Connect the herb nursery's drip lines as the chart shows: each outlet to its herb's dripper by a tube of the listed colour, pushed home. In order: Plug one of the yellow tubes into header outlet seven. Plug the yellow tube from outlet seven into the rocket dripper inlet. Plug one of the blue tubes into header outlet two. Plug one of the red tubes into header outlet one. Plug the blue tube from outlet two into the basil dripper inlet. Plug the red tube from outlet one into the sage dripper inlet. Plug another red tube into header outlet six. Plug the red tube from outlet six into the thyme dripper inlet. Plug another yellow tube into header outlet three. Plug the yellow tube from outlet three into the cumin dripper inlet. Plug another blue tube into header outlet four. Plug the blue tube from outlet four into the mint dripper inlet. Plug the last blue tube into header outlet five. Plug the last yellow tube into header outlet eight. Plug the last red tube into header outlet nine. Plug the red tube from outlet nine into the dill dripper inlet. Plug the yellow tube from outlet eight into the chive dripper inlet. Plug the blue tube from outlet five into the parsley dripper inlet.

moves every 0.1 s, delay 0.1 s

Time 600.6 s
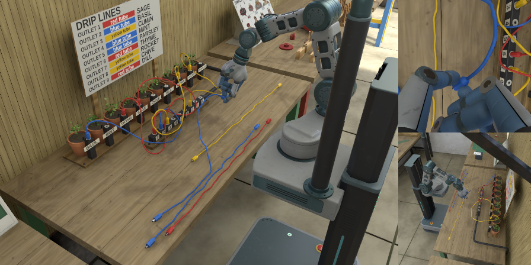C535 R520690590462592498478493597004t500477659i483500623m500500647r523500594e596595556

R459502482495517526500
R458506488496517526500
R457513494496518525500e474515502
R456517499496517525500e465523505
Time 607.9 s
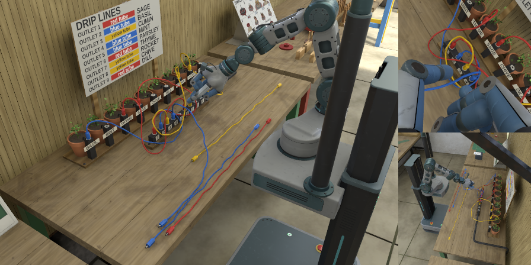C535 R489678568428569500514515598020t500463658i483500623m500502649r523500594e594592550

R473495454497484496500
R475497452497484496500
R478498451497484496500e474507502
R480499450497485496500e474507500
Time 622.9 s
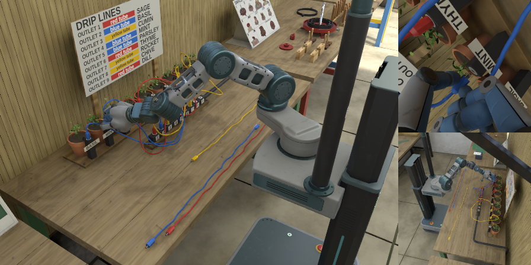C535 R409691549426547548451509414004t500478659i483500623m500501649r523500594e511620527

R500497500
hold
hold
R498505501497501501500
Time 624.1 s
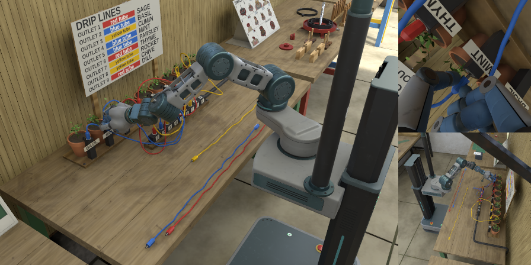C535 R408694550426548548448505415004t500478659i483500623m500501649r523500594e509622527

R500503500
R500503500
hold
hold
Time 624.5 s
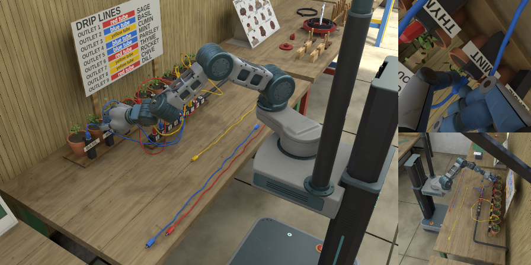C535 R408695550426548548448505415004t500478659i483500623m500501649r523500594e509622527

R501505500
R501508500
R500511500
R500513500
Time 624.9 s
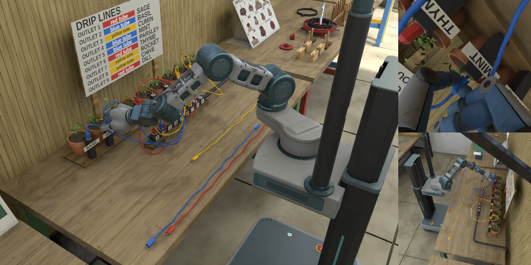C535 R408695550426547548448504415004t500478659i483500623m500501649r523500594e509623526

R500513500
hold
R499505500
R499501500
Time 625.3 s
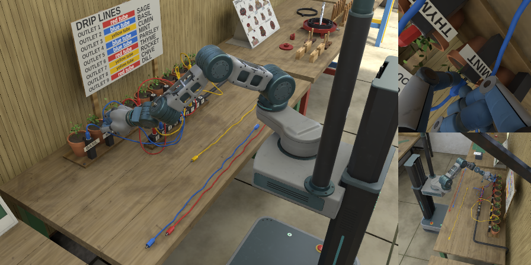C535 R408696550426546548448505415004t500479659i483500623m500501649r523500594e508624526

R499500500
hold
hold
Rt500493498m500490492
hold
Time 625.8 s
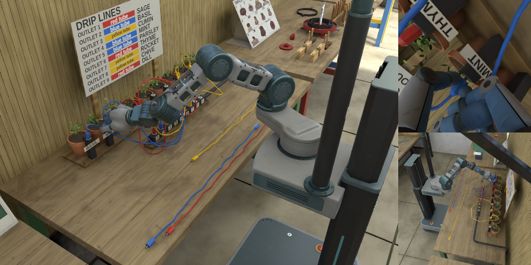C535 R408696550426548548448505415004t500479659i483500623m500501649r523500594e509623526

Rt500493498
Rt500493497m500492494
Rt500493497
Rt500490499m500493494
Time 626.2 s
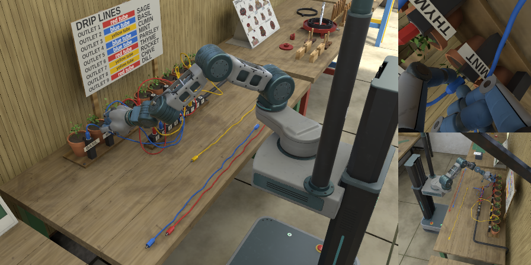C535 R407696549426548547448505414008t500470656i483500622m500496645r523500594e508623526

Rt500491502m500492493
Rt500495503
Rm500492493
Rm500492493
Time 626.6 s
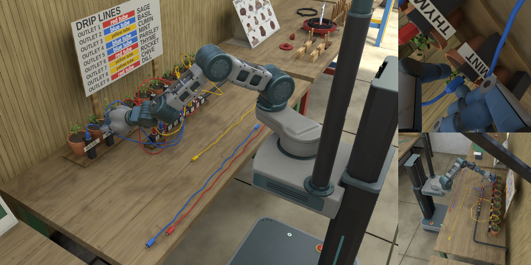C535 R407696549426548547449505414017t500459657i483500622m500495644r523500594e508623526

Rt500501501
Rm500491492
hold
R501499501500500501500
R500496498m500491492e503503500
R499496496500501501500m500491492e501505497
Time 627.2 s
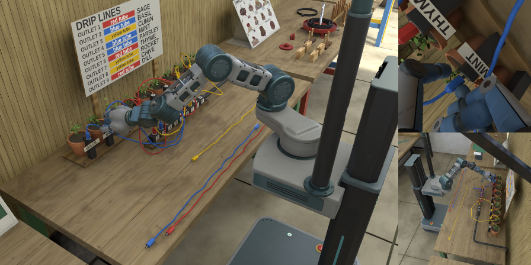C535 R407696549426547547449504414016t500460658i483500622m500494643r523500594e509623526

R498498497e500503498
Rt500502499e498500498
R500500502
Rt500503499
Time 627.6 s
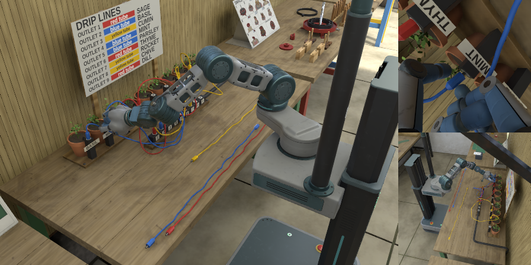C535 R407695548426547548448504415015t500460658i483500622m500494643r523500594e509624526

Rt500502500
hold
hold
hold
Rt500511500
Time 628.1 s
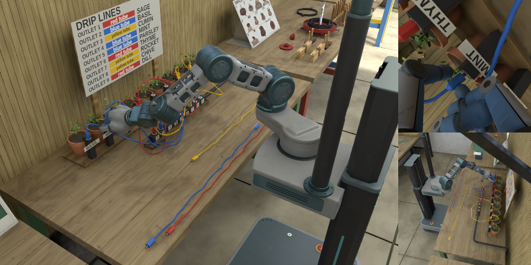C535 R407695549426547548448504415012t500463657i483500622m500494643r523500594e509624526

Rt500508502
Rt500508502
Rt500507502
Rt500508501
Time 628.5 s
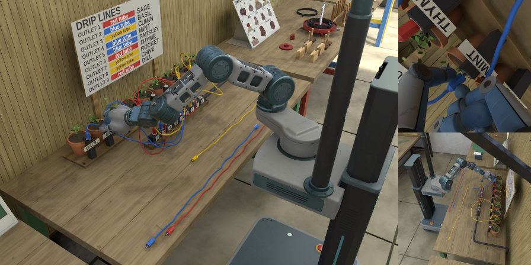C535 R407695549426547548448504415006t500469660i483500622m500494643r523500594e509624526

R500500500t500510500m500491492
Rt500516496
Rt500522491
Rt500522490
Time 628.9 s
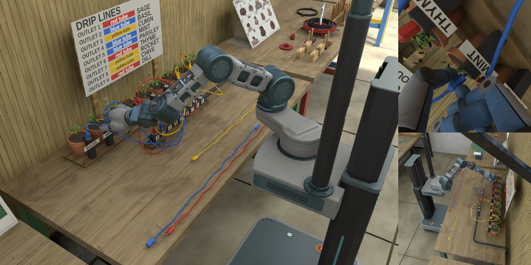C535 R407695549426547548448504415003t500472662i483500622m500494643r523500594e509623526

Rt500522491
Rt500522491
hold
hold
hold
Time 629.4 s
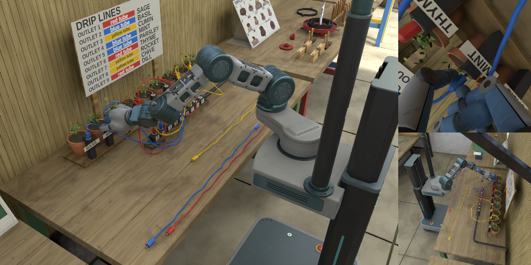C535 R407695549426547548448504415003t500474662i483500622m500496644r523500594e509623526

hold
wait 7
R500500500
R501500501
hold
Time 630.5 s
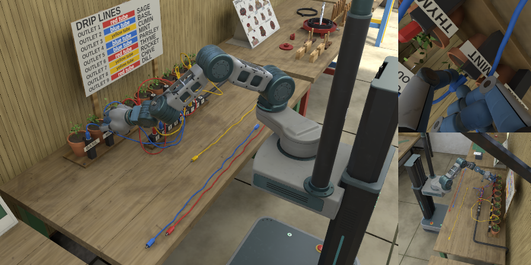C535 R407695549426547548448504415003t500474662i483500622m500496644r523500594e509623526

hold
hold
R500502500499500499500
R499503501498500497500
R498504501499500495500
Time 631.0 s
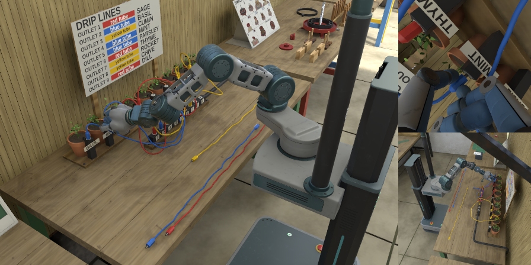C535 R408695549426547548448504415003t500475662i483500622m500497645r523500594e509623526

R498505500500500496500
R499506499503500499500
R501506498505499503500
R502507498504499506500
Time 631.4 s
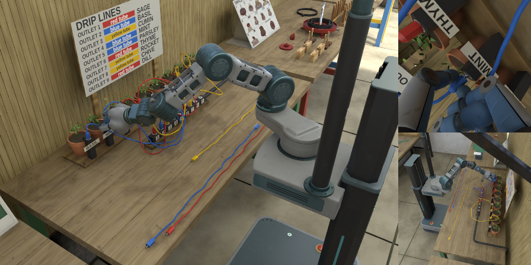C535 R407695549428549548448507415003t500475662i483500623m500497645r523500594e508623526

R503507499500500508500
R501506501495500505500
R500505502492500499500
R499506501496500496500
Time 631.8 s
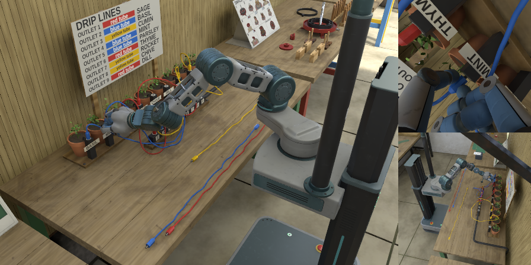C535 R408696549423542549448503415003t500476661i483500623m500497645r523500594e509625525

R498509500501500496500
R498509499502500497500
hold
R500503500
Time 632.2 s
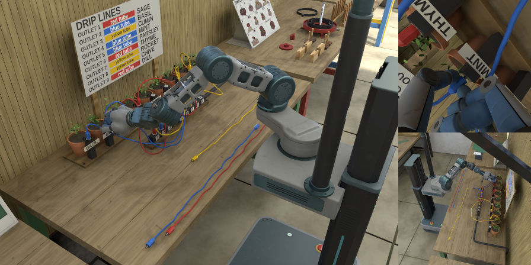C535 R408696549425545548447504415003t500476661i483500623m500498645r523500594e508624526

R500500500
R499499500
hold
hold
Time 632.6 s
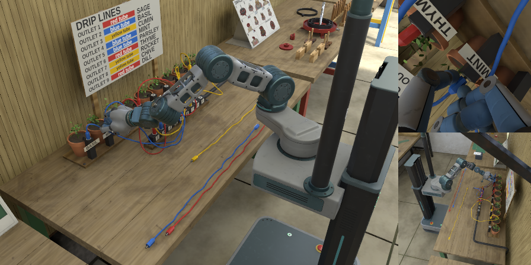C535 R408696549426546548448504415003t500476661i483500623m500498646r523500594e509624526

R499500499504496496500
R498500498508493492500
R499500498507495494500
R499500499
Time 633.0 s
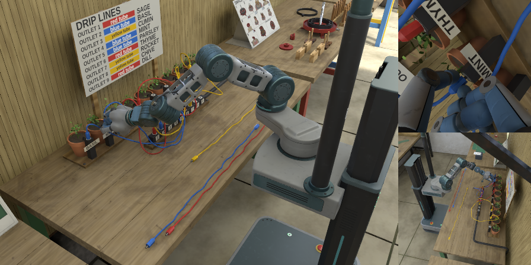C535 R408696549426548547452512413004t500476661i483500623m500498646r523500594e509623526

hold
hold
R499502499
R499505499
R499507499
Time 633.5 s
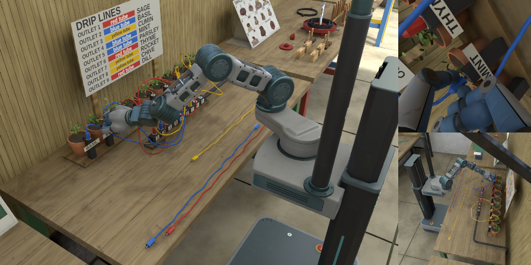C535 R408696549426548547454515413003t500476661i483500623m500498646r523500594e508623526

R499509500
R499511500
R499512500
R500513500
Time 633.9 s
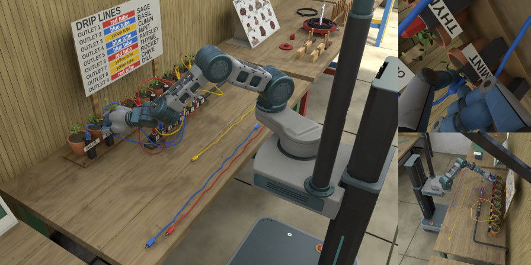C535 R407696549426547548453515413003t500476661i483500623m500498645r523500594e508624525

R500510500
R500506500
R499501500
hold
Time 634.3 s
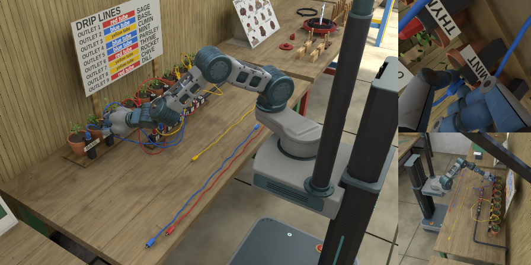C535 R408697549426547548454515413003t500476661i483500623m500498645r523500594e508624525

R499501500499500499500
hold
hold
Rt500491500m500493497
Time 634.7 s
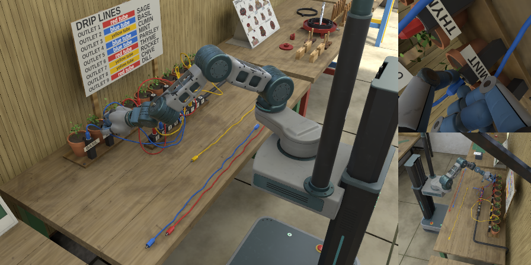C535 R408697549426548547454515413003t500476661i483500623m500498645r523500594e508623526

Rt500493498
Rt500493498m500494498
Rt500493498m500493497
Rt500491499m500492495
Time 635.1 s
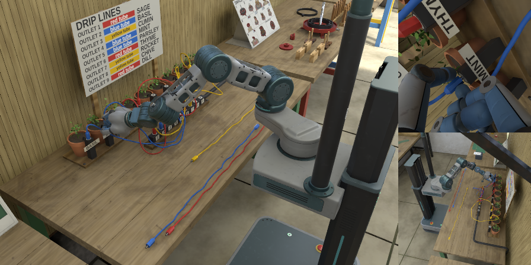C535 R407697548426548547454515412007t500469660i483500622m500495645r523500594e508623525

Rt500488500m500492493
Rt500492501
Rm500494494
Rm500494494
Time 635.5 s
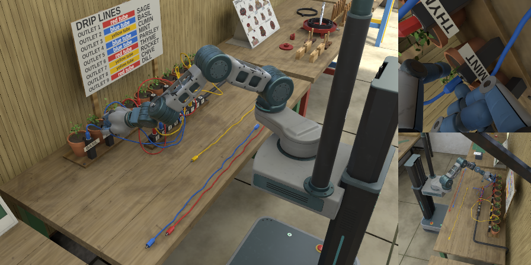C535 R407697548426548547454515412018t500457660i483500622m500494645r523500594e508623525

hold
Rm500494494
hold
Rm500494494
R500497501498502502500
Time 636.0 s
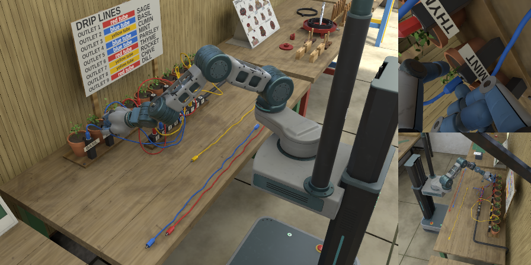C535 R407697548426548547454515412019t500456660i483500622m500494644r523500594e508623526

R500493499493505507500m500493493
R500492499492506508500m500492493
R499495499t500503500m500495496
Rt500504499m500496497
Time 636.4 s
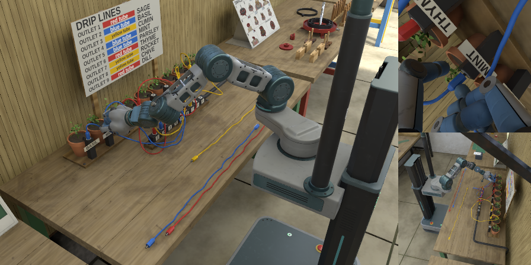C535 R407695548425546548448504415019t500456660i483500622m500494644r523500594e508623525

R500501501t500505498m500498498
Rt500504498m500499499
hold
R500500501m500497498
Rm500495497
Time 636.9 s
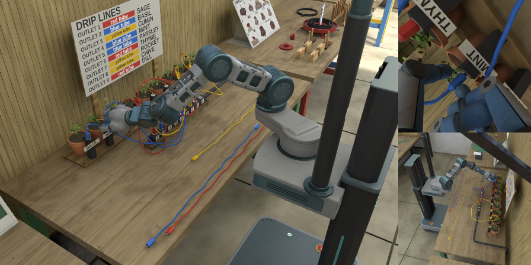C535 R407695549425546548448504415014t500462658i483500622m500494644r523500594e508623525

Rm500494495
Rm500493494
Rm500492493
Rt500512500m500496497
Rt500509502m500496496
Rt500509502m500495495
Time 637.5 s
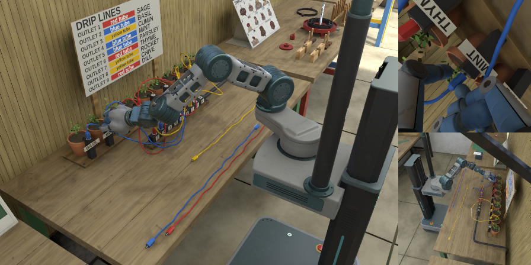C535 R407695549425546548448504415011t500464658i483500622m500494644r523500594e508623525

Rt500510500m500494494
Rt500512499m500493493
Rt500515497m500492493
Rt500518494m500490492
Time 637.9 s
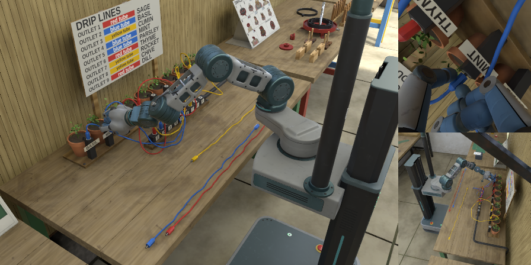C535 R407695549425546548448504415004t500472661i483500622m500495644r523500594e508623525

Rt500522491m500490492
Rt500522490
hold
hold
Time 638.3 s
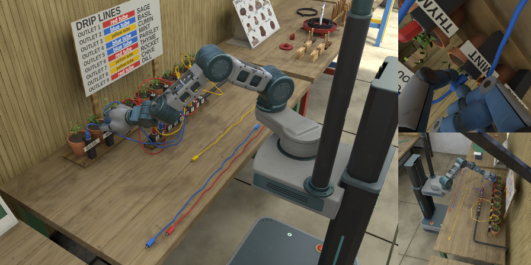C535 R407695549426546548448504415004t500475661i483500622m500497646r523500594e508623526

hold
R500501499
R501500500
hold
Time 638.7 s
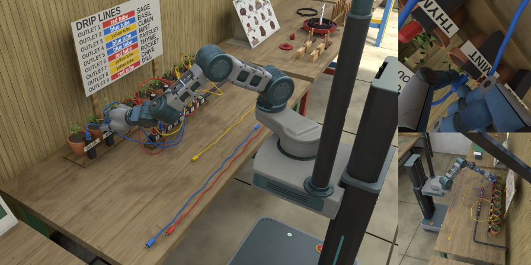C535 R408695549426546548448504415004t500476661i483500622m500498647r523500594e509623526

R500501500
hold
hold
R499502501499500498500
R498504501498500496500e502500505
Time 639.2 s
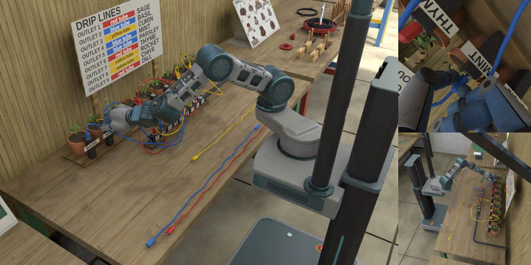C535 R408695549425546548448504415004t500476660i483500622m500499647r523500594e509623526

R498504501498500496500
R498505500499500496500
R498506499503500499500
R500507498506500502500
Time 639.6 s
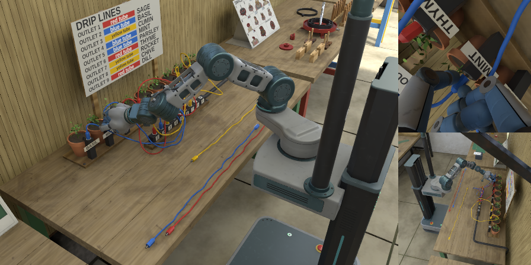C535 R407695549428550547448505415004t500477660i483500622m500499647r523500594e509622527

R501508498504499506500
R502508499500499508500
R502507501494500505500
R500506502492500499500
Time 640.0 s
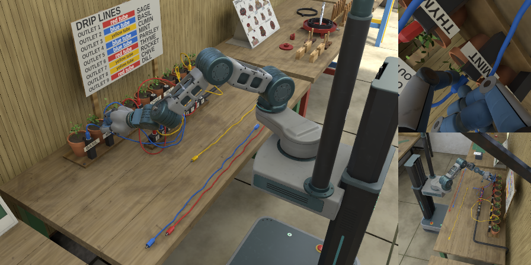C535 R408695549424542549448506415004t500477660i483500622m500499647r523500594e509625525

R498506501496500496500
R498508500501500495500
R498509499
R499507500
